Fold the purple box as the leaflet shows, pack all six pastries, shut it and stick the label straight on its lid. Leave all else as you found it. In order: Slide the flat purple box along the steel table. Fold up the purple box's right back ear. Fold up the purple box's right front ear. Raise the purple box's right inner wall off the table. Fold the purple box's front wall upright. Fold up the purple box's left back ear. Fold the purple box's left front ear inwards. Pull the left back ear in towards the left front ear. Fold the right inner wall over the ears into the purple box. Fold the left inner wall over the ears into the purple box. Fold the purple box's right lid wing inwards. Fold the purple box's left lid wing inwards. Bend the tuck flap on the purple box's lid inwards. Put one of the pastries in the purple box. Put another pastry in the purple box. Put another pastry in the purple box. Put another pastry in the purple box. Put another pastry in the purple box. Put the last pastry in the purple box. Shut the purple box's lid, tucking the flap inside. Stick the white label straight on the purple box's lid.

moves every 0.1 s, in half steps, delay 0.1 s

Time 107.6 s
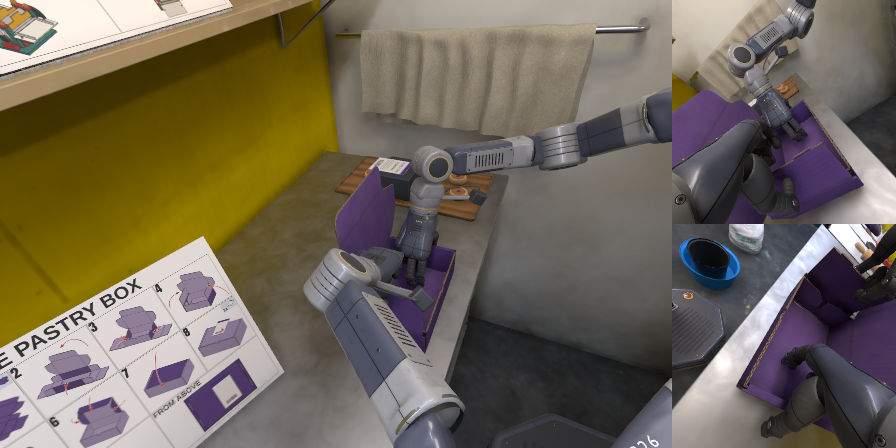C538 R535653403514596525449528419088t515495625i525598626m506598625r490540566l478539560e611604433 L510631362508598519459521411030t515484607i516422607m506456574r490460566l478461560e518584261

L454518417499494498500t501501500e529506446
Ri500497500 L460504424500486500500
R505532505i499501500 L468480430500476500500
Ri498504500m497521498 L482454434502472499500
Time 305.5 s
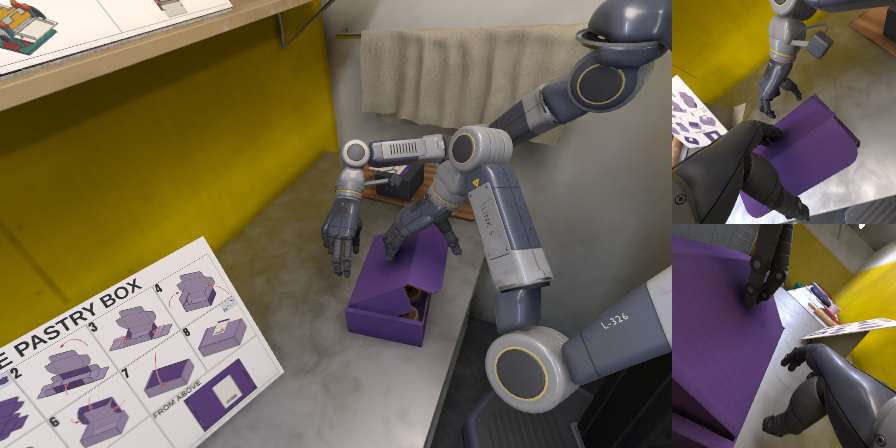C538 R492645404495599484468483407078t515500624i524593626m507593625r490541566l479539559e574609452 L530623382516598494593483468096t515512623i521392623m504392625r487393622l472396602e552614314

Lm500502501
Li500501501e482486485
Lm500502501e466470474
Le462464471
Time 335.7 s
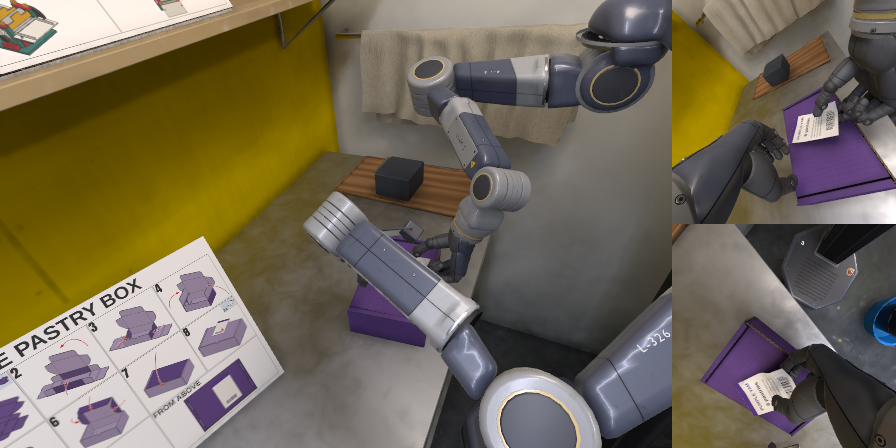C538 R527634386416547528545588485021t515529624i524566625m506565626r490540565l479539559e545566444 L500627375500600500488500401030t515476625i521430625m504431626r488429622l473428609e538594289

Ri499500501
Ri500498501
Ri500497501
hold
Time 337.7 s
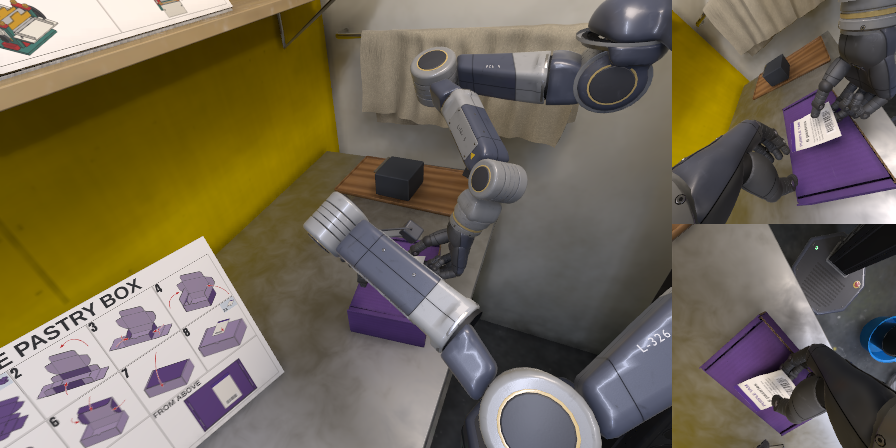C538 R526634387412547512546588494020t515529624i524564625m506565626r490540566l479539559e548563450 L500627375500600500488500401030t515476625i521430625m504431626r488429622l473428609e538594289

R500500504500488500500
R499500503500488500500
hold
R502498499500498500500
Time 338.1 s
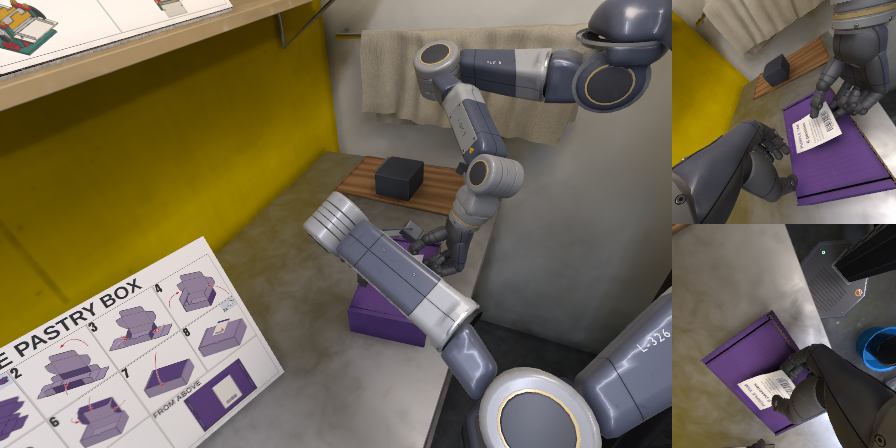C538 R525634387412547504547588498020t515529624i524564625m506565626r490540566l479539559e550561453 L500627375500600500488500401030t515476625i521430625m504431626r488429622l473428609e538594289

hold
hold
R503500501500496500500 L515506526500504500500
R503502501500494500500 L531512552500508500500
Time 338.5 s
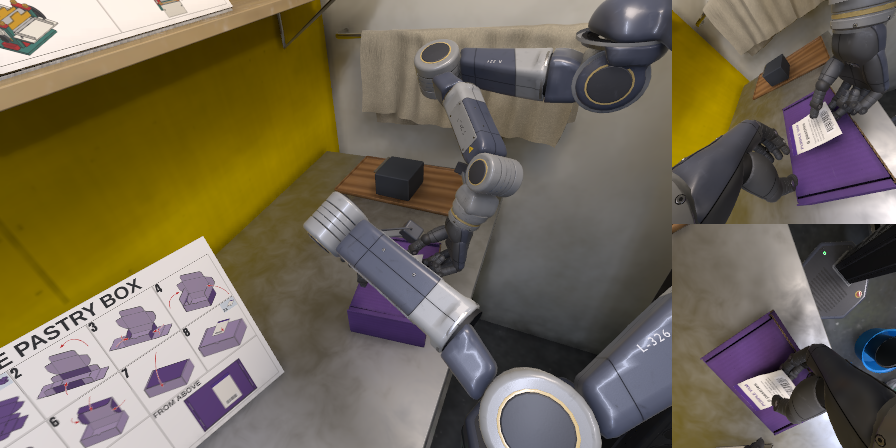C538 R525634387412547502547588499020t515529624i524564625m506565626r490540566l479539559e550561453 L500627375500600500488500401030t515476625i521430625m504431626r488429622l473428609e538594289

R502502503500494500500 L539516565500508500500
R502502503500494500500 L539520565500508500500
R503500501500496500500 L528530544500506500500
L513538518
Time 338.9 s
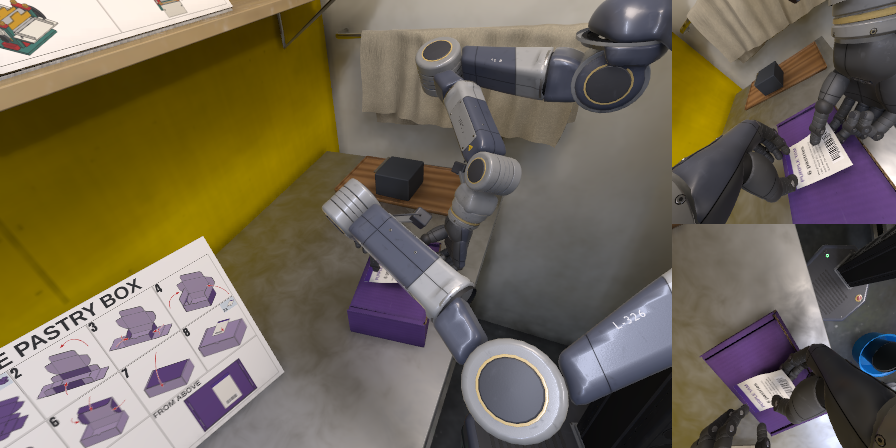C538 R525635388412547498547588501019t515529624i524564625m506564626r490540566l479539559e551560455 L508632389501600500481500402030t515476625i521430625m504431626r488429622l473428609e537595298

Rm500501499 L505532504e504508502
L503522498
L501516497
Ri499500500 L502514499
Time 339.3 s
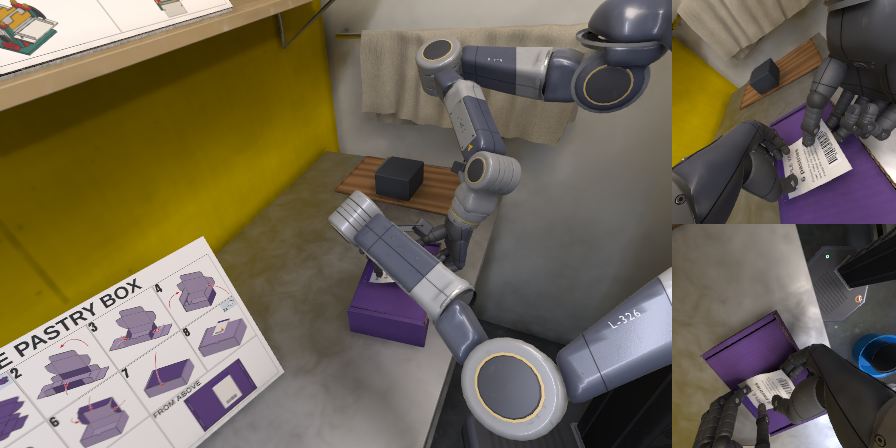C538 R525635388412547498547588502019t515529624i524564625m506563625r490540566l479539559e551560455 L509638390501600500481500402030t515476625i521430625m504431626r488429622l473428609e538597299

Ri499500501m500502501 L502514499
L503516498m500499500
L502516496498502501500
hold
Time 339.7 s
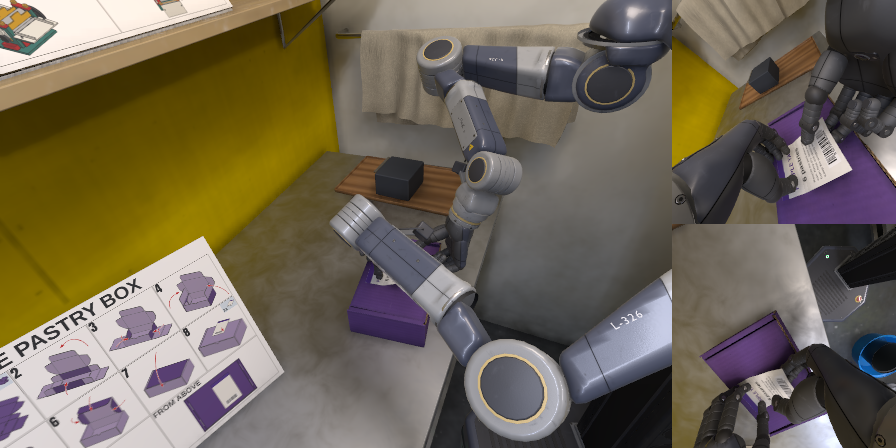C538 R526635388412547498547588502020t515529624i523565626m506564625r490540566l479539559e551560455 L509640391500600500481500402031t515476624i521430625m504431625r488429622l473428609e539598299

Ri500499499
Rm501501500 Lm500498501
Ri501500499
hold
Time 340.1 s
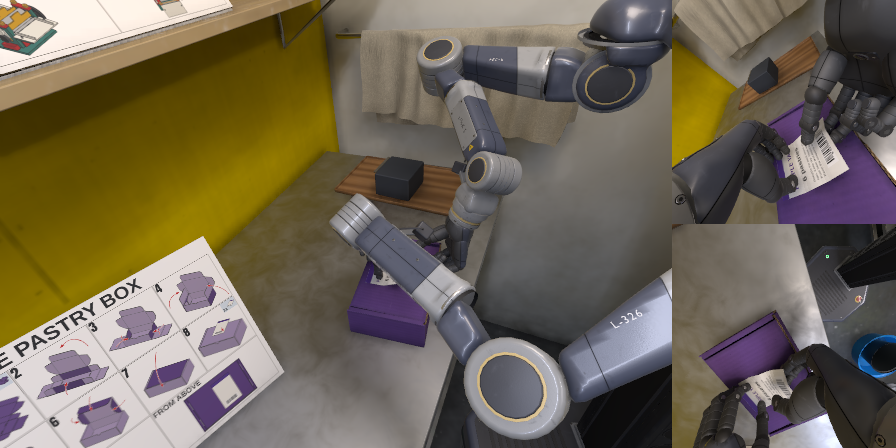C538 R525635387412547498547588502020t515529624i523564626m507565625r490540566l479539559e551560455 L509640391500600500480500402031t515476624i521430625m504431625r488429622l473428609e539598300

hold
Li501501500m500498501
R503498501m500500501 L502518499t500501500
Lm500497501
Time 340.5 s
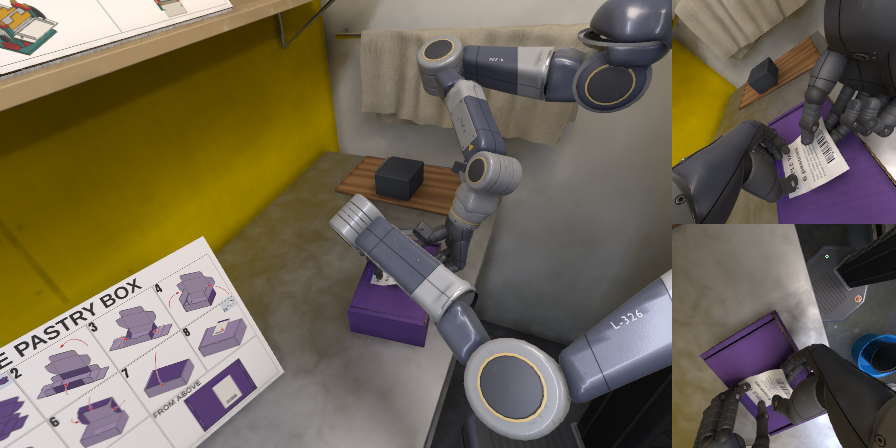C538 R525635387412547498547588501020t515529624i524564625m507565625r490540566l479539559e551560455 L509640391500600500480500402031t515476624i521430625m504431625r488429622l473428609e539598300

R504498500m499499500 L502518496m499497501
R510498497i500499500
R514498496
R519498496 Lm500496501
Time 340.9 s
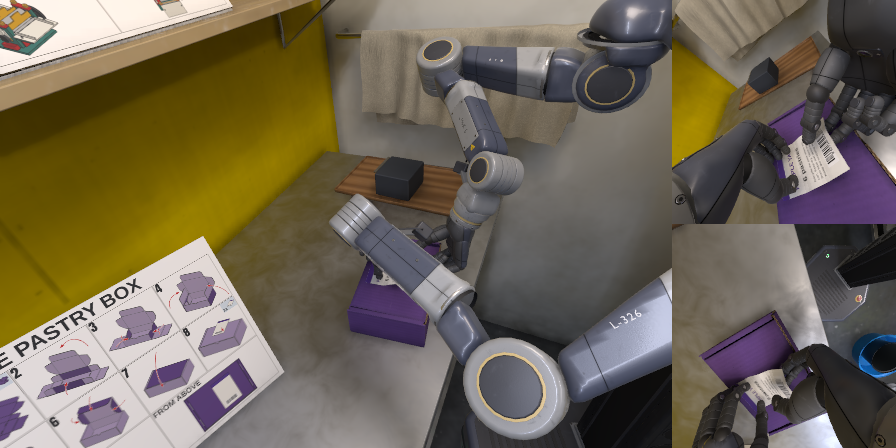C538 R526634387412547498547588502020t515529624i524565626m506564626r490540566l479539559e551560454 L509640391500600500480500402031t515477624i522430625m504431625r488429622l473428609e539598300

R520498495 Li499500501m500496502
R523498496
R519498496500500500500 Lt499500501
R508500498
